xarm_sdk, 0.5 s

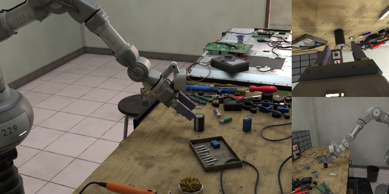R 676 348 71, 66 36 -66, -47 88 0, 66. Camera 1290 -693 637, -56 73 -39, 80 59 -5
arm.set_servo_cartesian([676.4, 347.8, 71.0, 179.8, 48.7, -151.8])
arm.set_gripper_position(597)

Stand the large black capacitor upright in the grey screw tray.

arm.set_servo_cartesian([705.2, 362.8, 38.9, 179.8, 48.8, -151.8])
